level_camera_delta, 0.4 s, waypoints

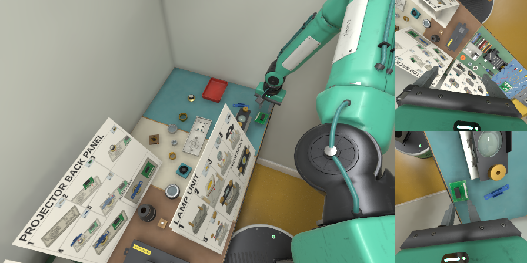R 254 785 569, 1 100 1, -86 0 51, 30. L -258 380 -83, 0 100 0, 8 0 -100, 110. Base. Camera 853, -5 86 50, 100 6 0

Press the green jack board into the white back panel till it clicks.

R494503480499500500500 L500500500
